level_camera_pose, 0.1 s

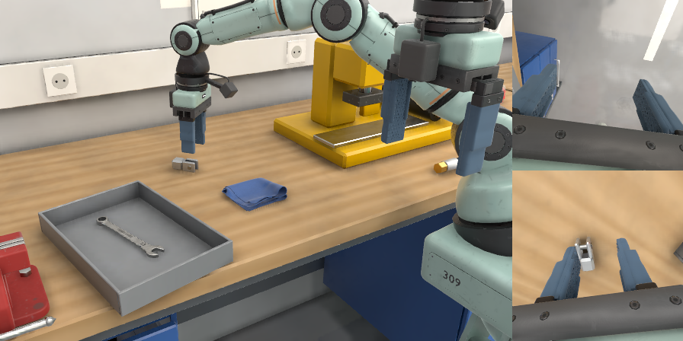R -135 390 994, -3 100 1, -27 0 -96, 46. L 187 197 496, 0 100 0, 52 0 -86, 94. Camera 470, 0 42 91, 100 0 0
R466597499497600501473500404046 L547549374500600500552500414094

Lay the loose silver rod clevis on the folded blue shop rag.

R460597506495600502473500404046
